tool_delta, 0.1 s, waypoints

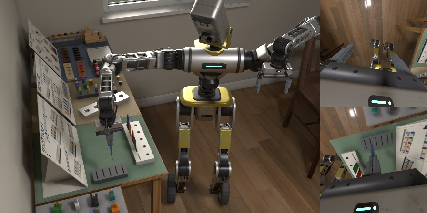R -212 1021 1108, 0 100 0, -95 0 -31, 0. L 481 825 1230, 0 100 0, -100 0 2, 110. Base. Camera 2015, 0 60 80, 100 0 0

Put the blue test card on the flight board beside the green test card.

R474418490500499499500 L500499500 B500500500
